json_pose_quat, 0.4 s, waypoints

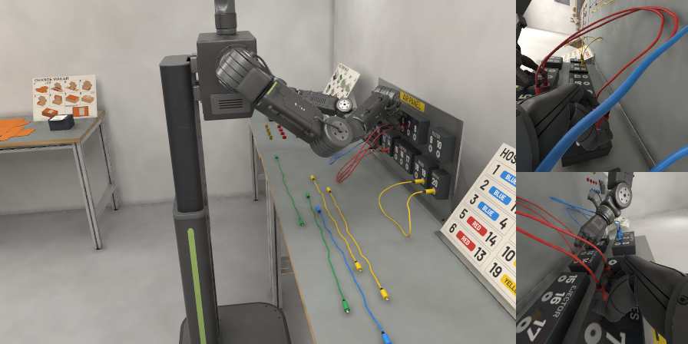R 631 51 211, 59 5 -81, 0 100 6, 3, tips 15 27 91, 15 48 93, 6 38 53, -8 36 47, -18 35 42. L 609 207 89, 63 -6 -78, 1 100 -7, 3, tips 14 -26 90, 15 -48 92, 6 -37 55, -8 -36 49, -18 -34 44. Base. Camera 18 -1386 687, 7 92 -38, 99 -10 -5
{"right": {"position": [0.631, 0.051, 0.211], "rotation": [0.310, 0.012, 0.950, 0.030], "gripper": 0.003, "thumb": [0.015, 0.027, 0.091], "index": [0.015, 0.048, 0.093], "middle": [0.006, 0.038, 0.053], "ring": [-0.008, 0.036, 0.047], "little": [-0.018, 0.035, 0.042]}, "left": {"position": [0.609, 0.207, 0.089], "rotation": [0.331, -0.005, 0.943, -0.033], "gripper": 0.003, "thumb": [0.014, -0.026, 0.090], "index": [0.015, -0.048, 0.092], "middle": [0.006, -0.037, 0.055], "ring": [-0.008, -0.036, 0.049], "little": [-0.018, -0.034, 0.044]}, "base": [0.000, 0.000, 0.000]}

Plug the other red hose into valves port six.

{"right": {"position": [0.631, 0.049, 0.211], "rotation": [0.309, 0.014, 0.950, 0.030], "gripper": 0.000, "thumb": [0.018, 0.049, 0.077], "index": [0.020, 0.027, 0.076], "ring": [-0.009, 0.036, 0.048], "little": [-0.018, 0.035, 0.043]}, "left": {"position": [0.559, 0.212, 0.099], "rotation": [0.333, -0.003, 0.943, -0.031], "gripper": 0.000, "thumb": [0.015, -0.031, 0.088], "index": [0.016, -0.043, 0.090], "middle": [0.006, -0.037, 0.054], "little": [-0.017, -0.034, 0.044]}}
